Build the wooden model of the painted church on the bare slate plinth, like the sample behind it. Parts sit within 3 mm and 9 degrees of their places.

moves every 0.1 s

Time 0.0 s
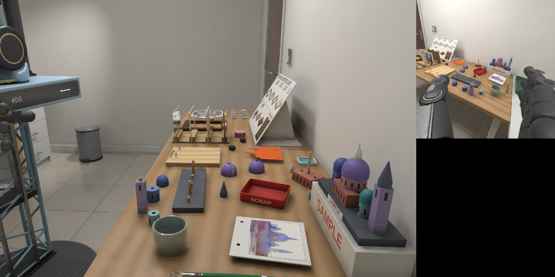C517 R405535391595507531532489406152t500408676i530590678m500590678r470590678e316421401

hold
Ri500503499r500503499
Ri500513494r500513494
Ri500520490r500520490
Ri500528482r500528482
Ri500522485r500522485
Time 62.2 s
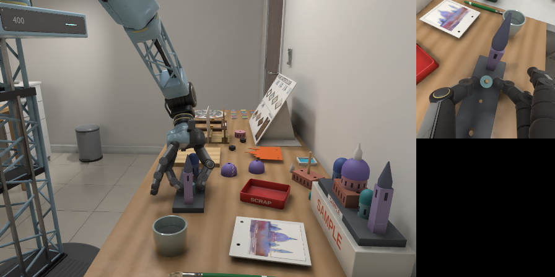C517 R486592440512576436403496477031t500473676i530600674m500527678r470601673e443456411

Ri500521487r500520488
R500498501t500502500i500521485m500498500r500520486
R499489503500499500500t500505500m500495500
R498477507500498500500
R498462513499495499500t500504500m500495500e499473497
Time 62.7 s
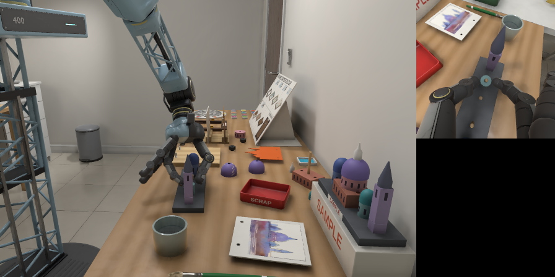C517 R485585442513576436403496475026t500474676i530624657m500524678r470624658e443452411

R501453517499493499500t500503499i500499500m500496499r500499500
R513453520499488499500t500501500i500500499m500499500r500501499
R526462521499484500500t500502499i500500499m500497499r500500499
R540479520499482500500t500504499i500497503m500494498r500496503
R550495516499481499500t500500501i500501500m500499500r500501500e511492515
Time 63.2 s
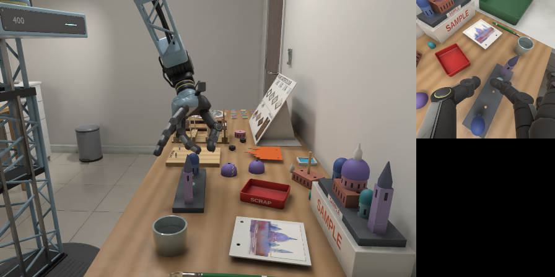C517 R497568452530574440412497452017t500478675i530623658m500518677r470622659e446436414

R554505514500480498500t500502499i500498502m500496499r500499502e510499513
R555508513500480498500t500498501i500502498m500503502r500503498e510502513
R555508513500480498500m500503501e509503512
R555509513500480498500e507506509
R554510512500479498500e506505508
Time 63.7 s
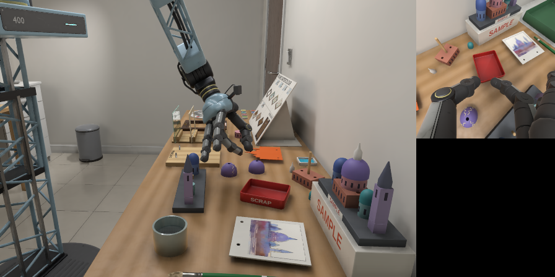C517 R526572459550573453433498425021t500477676i530625657m500521678r470625657e451437421

R554509511500479498500
R555509511501479498500
R555509512501480498500
R554509511501480498500
R552508511501481498500
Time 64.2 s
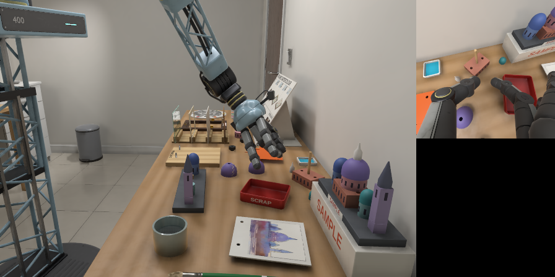C517 R553576466564572473463499407022t500476676i530625657m500521678r470625657e455440427

R543506509501484498500
R530505506501488498500
R514503502
R505501500
hold
hold
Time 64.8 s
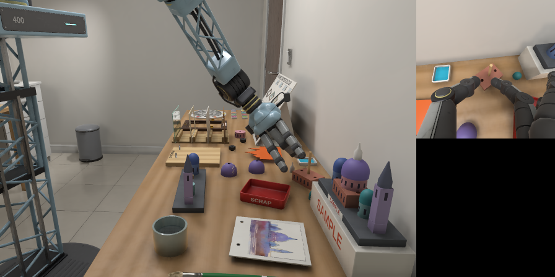C517 R564578469569571483476500403022t500476676i530625657m500521678r470625657e456443430

hold
R504504495
R510508491
R515512489
R517513489
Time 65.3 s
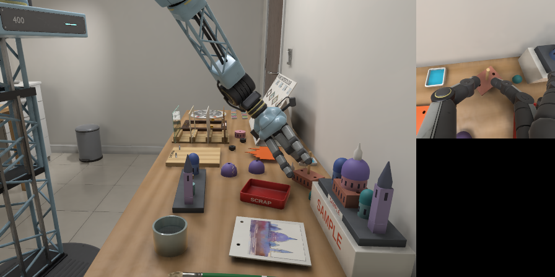C517 R569582465569571483476500403022t500476676i530625657m500521678r470625657e457446430

R515511492e502515504
R512508495
R506505498
R502501500500499500500
R500499500
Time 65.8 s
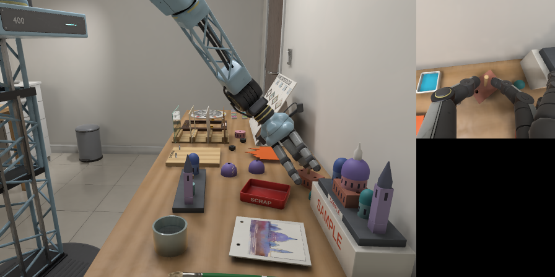C517 R573585464569571484476500403022t500476676i530625657m500521678r470625657e458451432

hold
hold
Rt500504500m500497500
Rt500505500m500495500
Rt500505500
Rt500505500m500495500
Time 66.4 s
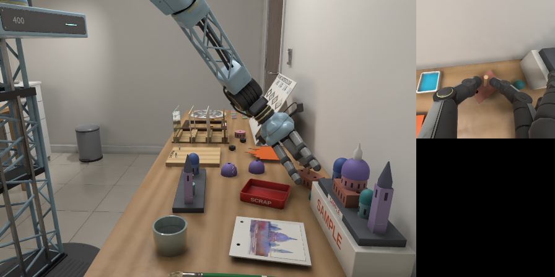C517 R573584463569571484477500403014t500480676i530625657m500518678r470625657e458451432

Rt500505500m500495500
Rt500505500m500495500
Rt500505500m500495500
Rt500501500m500498500
Rt500503499i500498502m500495498r500499501
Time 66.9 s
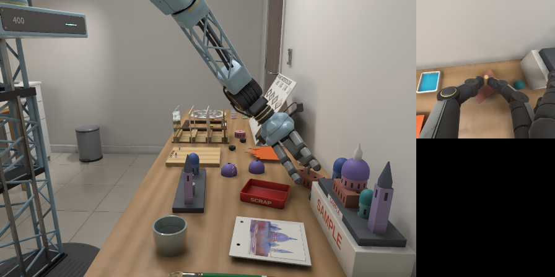C517 R573584463569571484477500403005t500485676i530625657m500513679r470625657e458451432

Rt500506497i500494505m500490495r500496504
Rt500508496i500493506m500487494r500491507
Rt500508496i500492506r500491507
R499494500t500509497i500492506m500487495r500492506
R497485500500501500500t500508497i500492506r500492506
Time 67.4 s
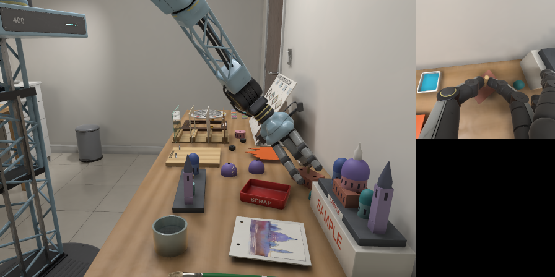C517 R573583463569571483476500403003t500486675i530615665m500512678r470615665e458450432

R488476499500502500500i500492505r500492505
R472473499500504501500i500492505r500492505
R458474497500505500500i500492505r500492505
R451478497500506500500i500492505r500492505
R448482496500507501500i500492505r500492505e483479477
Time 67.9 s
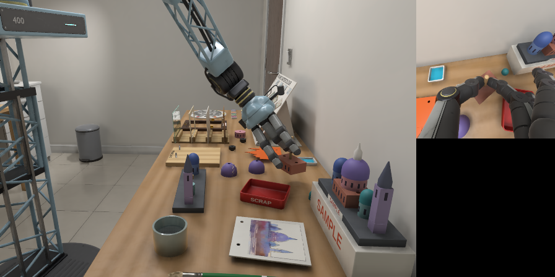C517 R555571462567571478469500405003t500486676i530603672m500512678r470602673e453437424

R449482496500507501500i500492504r500495503e484480480
R448482496500507500500
R448481496500507500500
R448482497499507501500i500497501
R448482497499507501500
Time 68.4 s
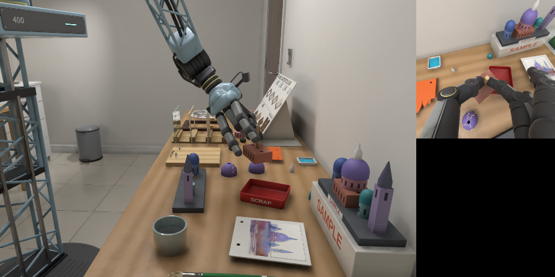C517 R530561460564571470458500409003t500486676i530595676m500512678r470599675e445427415

R448482496500507501500
R448482496500507500500e485485487
R448482496500508500500e486487489
R448484498499508501500e487489489
R449489497499508501500e490493491
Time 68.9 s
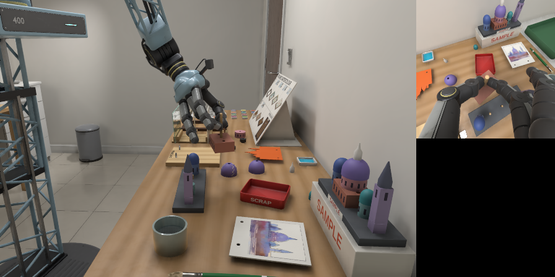C517 R504552458560571463447500415003t500486676i530594676m500512678r470599675e437419409

R449498497499508501500e493504491
R454512496500508500500e499516494
R464528497500507500500e505532497
R477539499499506500500e510542499
R487545500499505501500
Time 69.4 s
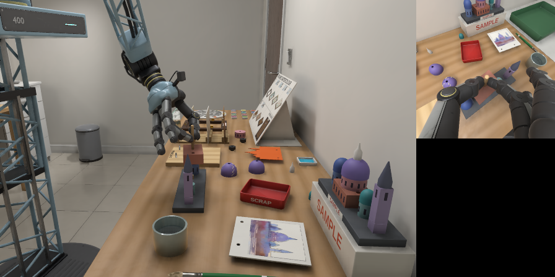C517 R485563456555571456438500422003t500486676i530594676m500512678r470599675e437429406

R494540500
R497532500500502500500
R500520501
R500509500
hold
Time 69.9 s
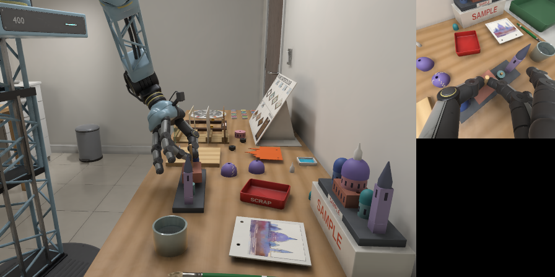C517 R485575456554571454436500423003t500486676i530594676m500512678r470599675e440442407

hold
hold
R501500501499502502500
R501501502498504503500
R501502502497504502500
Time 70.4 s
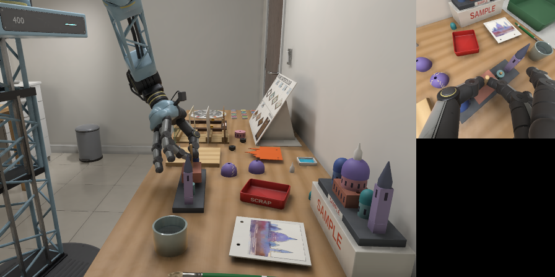C517 R485575457551571452433497426003t500486676i530594676m500512678r470599675e442442409

R501503501498502501500
R501503500
R500504500
R499506500
R500507500
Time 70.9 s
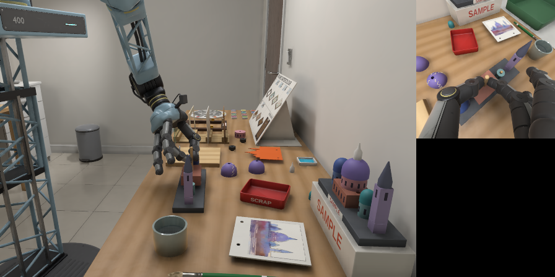C517 R485577457550571450433496426003t500486676i530594676m500512678r470599675e443445410

R500506500
R500506500
R500506500
R500506500
hold
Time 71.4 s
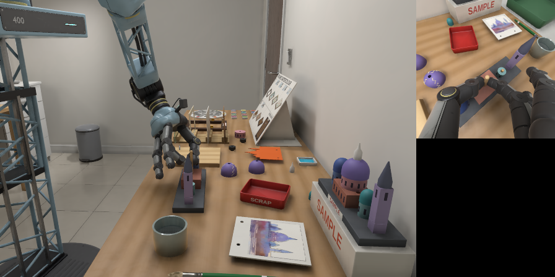C517 R485580457550571450433496426002t500486675i530594676m500512678r470599675e444447411

R500502500
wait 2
Rt500504499m500493498
Rt500501500m500499500
R500501500t500499500m500501500
hold
Rt500499499m500501499
Rt500498500
Rt500494500i500502499m500505500r500502499
Rt500493500i500515492m500506500r500513492
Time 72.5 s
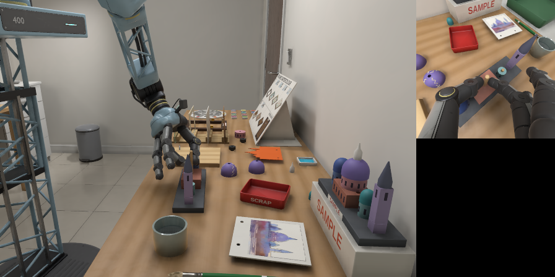C517 R485581457550571450433496426009t500483676i530594676m500515678r470599675e444448411

Rt500495500i500520489m500504500r500515491
R500497500t500499500i500517490m500501500r500515490
R500488500500501501500t500497500i500515490m500503500r500512491
R503476499501502501500t500494500i500512491m500507500r500509492
R511464498502505501500t500490500i500509493m500510500r500509493e493469493
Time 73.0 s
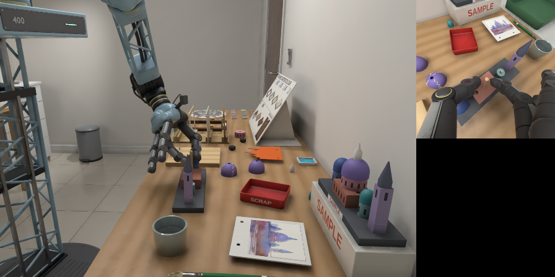C517 R485576457549571450432495427021t500477676i530620661m500521678r470619662e443443410

R522460495503507502500i500505496e491467493
R538471493504509503500
R550487490504511503500r500501499
R557499489505512503500i500501499
R558503488506512503500e508509508
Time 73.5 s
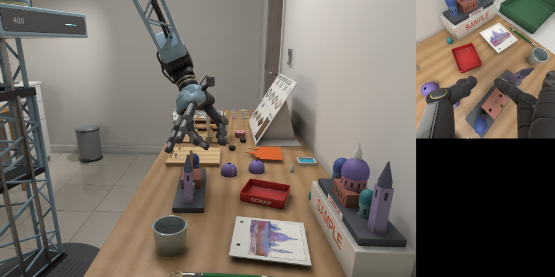C517 R504565453537577447421496439037t500469676i530623658m500529678r470624657e443434411

R557503488506511503500e509513509
R557503488506511502500e510517510
R557503488506511501500e512519513
R557503487506511501500e513520515
R556503488506511501500e515522519
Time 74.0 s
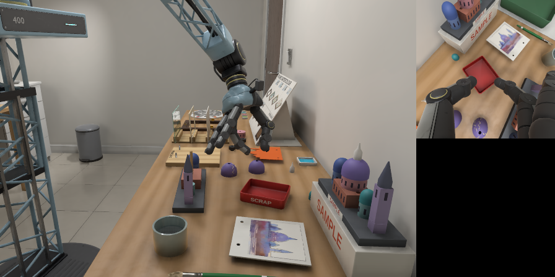C517 R533567447522583449410497457037t500469676i530623658m500529678r470624657e448442417

R556503488506511501500
R553504489505510500500
R551503489505509499500
R546504489505509499500
R541505490504508499500
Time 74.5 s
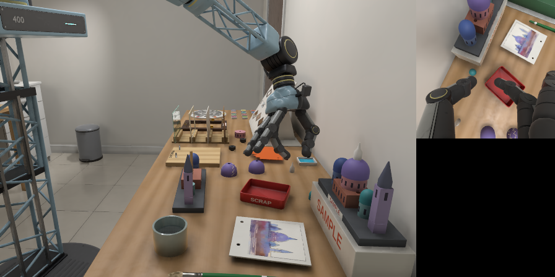C517 R559569441511589455403499474037t500469676i530623658m500529678r470625657e457455431

R537506492503507499500
R527510494503506499500
R516515496502504499500
R506513497
R502506499
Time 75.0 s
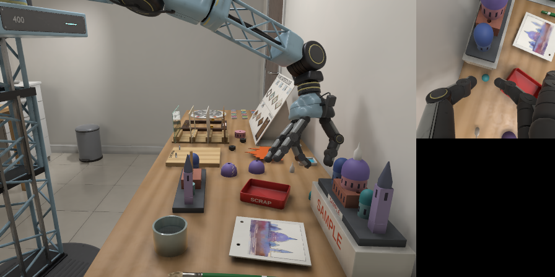C517 R571575439506591459401499483037t500469676i530623658m500529678r470625657e462466445

hold
hold
R500509499
R499518498500501500500
R498528497
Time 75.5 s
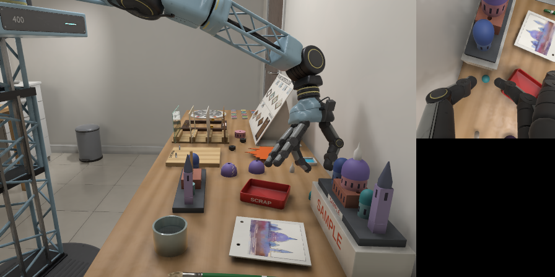C517 R571579438507591459401500483037t500469676i530623658m500529678r470625657e462468446

R499530497
R499534499
R500533500
R500528501
R500520500
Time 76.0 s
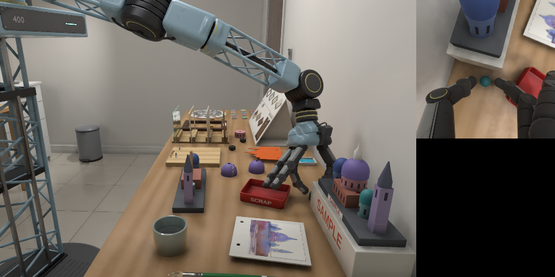C517 R570594438506591459401499484037t500469676i530623658m500529678r470625657e462481455

R500510500
hold
hold
R500499499
hold
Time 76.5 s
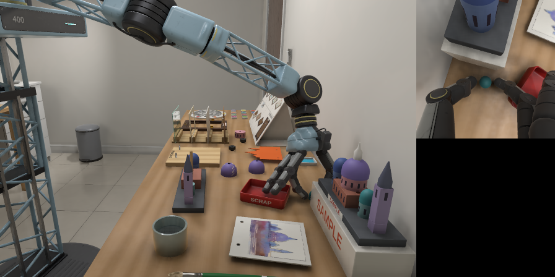C517 R570597437507591458401500484037t500469676i530623658m500529678r470625657e462483457

hold
R500500500
R500501500
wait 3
R500501500
hold
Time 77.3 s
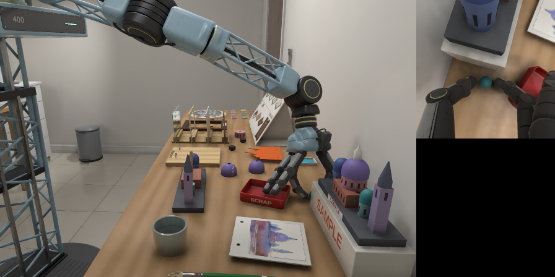C517 R570597437507591458401500484037t500469676i530623658m500529678r470625657e462483457

hold
R499501500t500501500m500499500
R499500500t500504500m500495500
Rt500508500m500492500
R499500500t500501500m500499500
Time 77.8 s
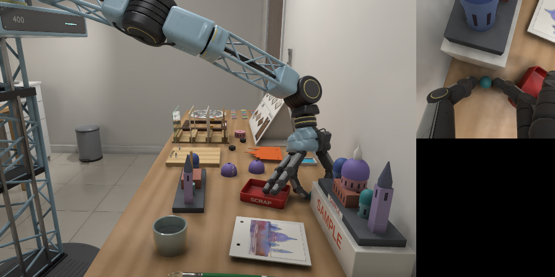C517 R570597438507591458401500484031t500472676i530623658m500526678r470625657e462483457

Rt500503499i500499500m500495498r500497503
Rt500505499i500495504m500493498r500493506
Ri500493506m500492498r500493506
Ri500494505m500495499r500492506
Rt500503500m500497500r500492506
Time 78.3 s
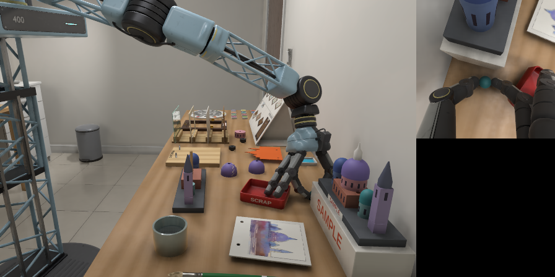C517 R570597438507591458401500484023t500475675i530615665m500521677r470618663e462483456

R500499500m500496499r500492506
R500496500t500503499r500492505
R499492500t500504499m500494498r500493505
R494483500i500498501m500493498r500493504
R487474501500499500500i500497502r500493504
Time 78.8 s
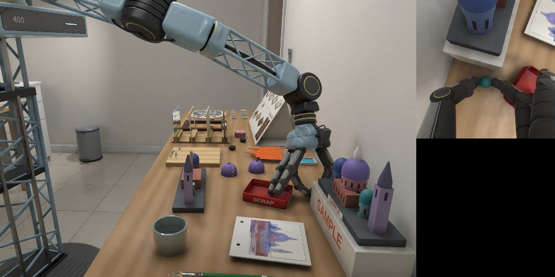C517 R569594438507591458401500484023t500475676i530612667m500521677r470608670e462479452

R477473501t500505499m500493498e489467452
R469477502i500495503m500493498r500493504e486470452
R463481503t500506498i500495503r500493503
R459478504500499501500i500495503m500492498r500494503
R454477504i500495503r500495502
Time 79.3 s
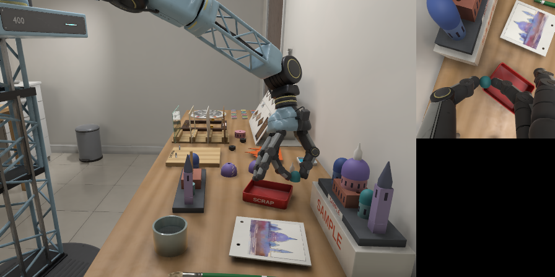C517 R554582439508590458402501482022t500475676i530606671m500521677r470598675e455463429

R452475504i500495503
R451475505501500501500
R451475505501499501500e476472466
R450475504
R450475504501499502500
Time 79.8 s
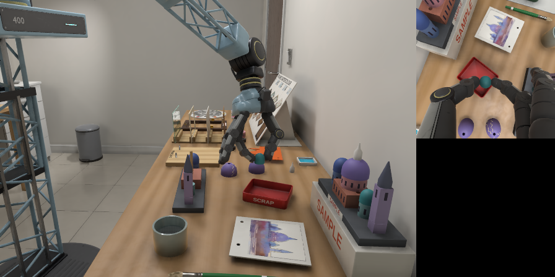C517 R530569441509590458402501480022t500476675i530602674m500521678r470595676e444446411

R451475505
R451475505e478475479
R451476505500500501500e477475480
R450479505500499501500e477476482
R449485505e479482484
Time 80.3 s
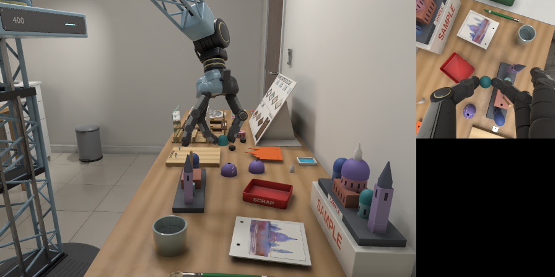C517 R505557443510591459402501478022t500476675i530602674m500521678r470595676e432432400

R451498505500499502500e482491486
R455512504500499502500e488502490
R466529503e494516492
R478538503e501526497
R488545501500500501500e505531500
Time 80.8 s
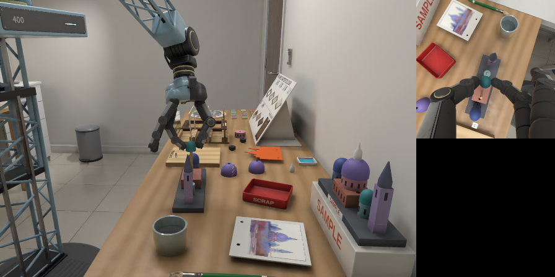C517 R486565445510591459403500477022t500476675i530602674m500521678r470595676e426435394

R495544500e507531503
R499535500e507526503
R500525501e504520502
R500513500e502511501
hold
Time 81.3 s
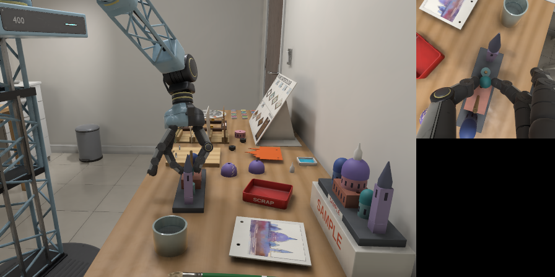C517 R485581445509591458403499477022t500476675i530602674m500521678r470595676e429447396

hold
hold
R500500499
R501500495
R502500490
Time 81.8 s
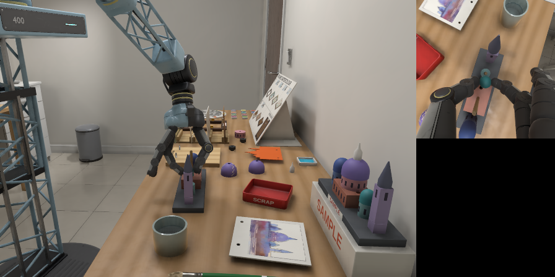C517 R485581444509591459403499477022t500476675i530602674m500521678r470595676e429447396

R503501488
R502501488
R502500491
R501500495
R501502498
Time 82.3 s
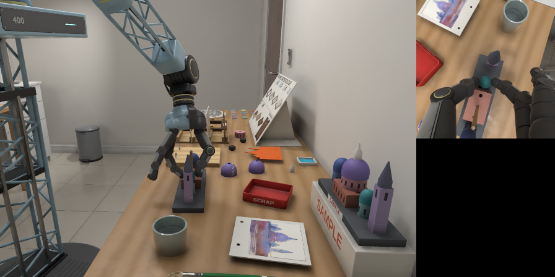C517 R486581439509591459403499477022t500476675i530602674m500521678r470595676e427446394

R500504500
R500506500
R500507500
R500507500
R500507500
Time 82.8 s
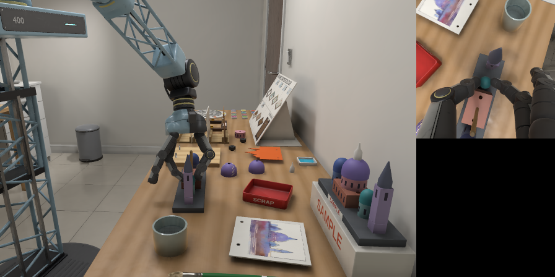C517 R486584439509591459403499477019t500477675i530602674m500520677r470595676e427448394

Ri500499500m500492497
Rt500503500
Ri500498501
Ri500497501
R500503500
Rt500502500i500499500m500496499
R500502500t500500499i500503499m500499500
Rt500499500i500503499m500501500
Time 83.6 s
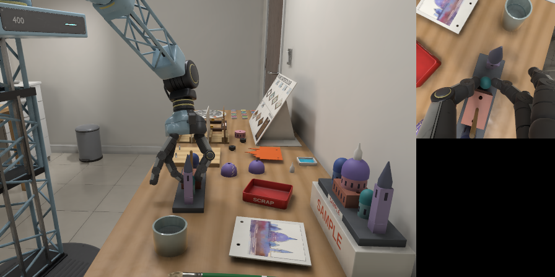C517 R486585439509591459403499477021t500477675i530599675m500521677r470595676e427448395

hold
Rt500499500m500501500
Rt500498500
Rt500494500i500501499m500504500r500502499
Rt500493500i500512492m500506500r500515492
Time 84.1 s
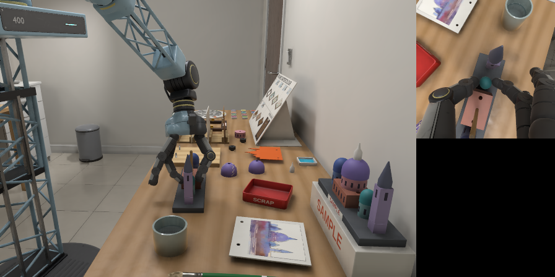C517 R486585439509591459403499477029t500473675i530601674m500525678r470596675e427449395

Rt500495500i500516490r500517491
Ri500516489m500503500r500516490
R499493500500499500500t500497500i500513490m500503500r500515489
R499482500501497500500t500494500i500509493m500506500r500513490e493488495
R500467501502495500500t500491500i500506495m500509500r500509493
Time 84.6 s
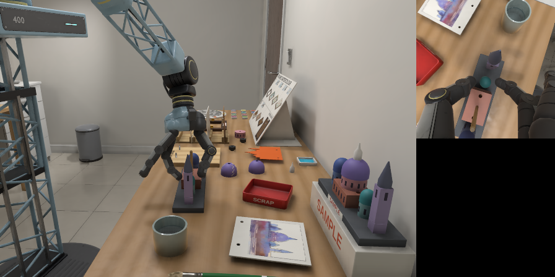C517 R486581439510591460403499474043t500466675i530623659m500532678r470621660e426446394

R500455503503493501500t500491500i500503497m500509500r500505496
R504449511503490501500e489458495
R508452523504488501500i500504496e495463501
R513464536504486502500i500505496e507475510
R517479546504486502500e517488515
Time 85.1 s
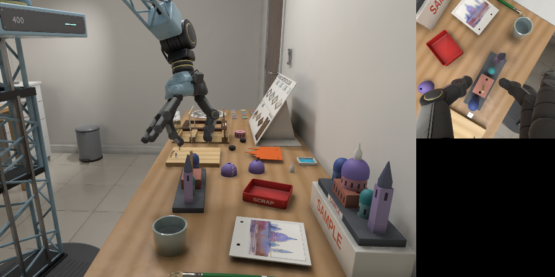C517 R489559450515593468410499456057t500459675i530623659m500540678r470624657e423429393

R519491553504486502500i500504496e526500522
R520497554504487502500i500501499e528505523
R520499554504487502500e529508526
R520499554504487502500e528509526
R520499554503487502500e527509526
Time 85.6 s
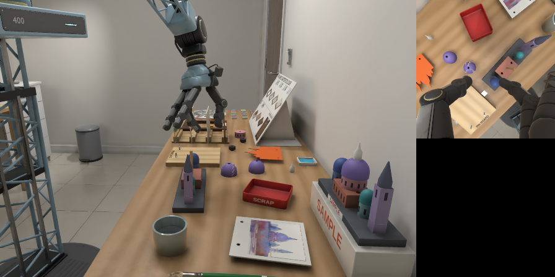C517 R499557477518596477423499436058t500459675i530625657m500540678r470624657e437430405

R520499554503487502500
R519500555504487503500
R520499554504487503500e526509532
R520499554503487502500e524511531
R520499554503487502500e523511532
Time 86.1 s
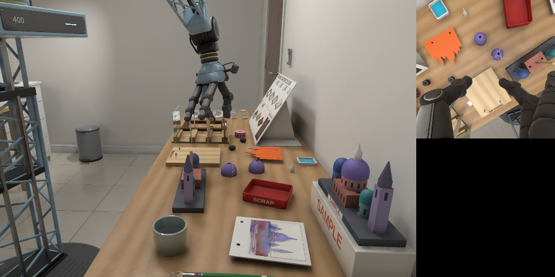C517 R509557505517597486439499420058t500459675i530625657m500540678r470624657e451435421

R520500554503487503500e523511535
R520498554503487503500e522511536
R520499554503487503500e521510538
R520499554503487503500e520513539
R520499555502487503500e519514541
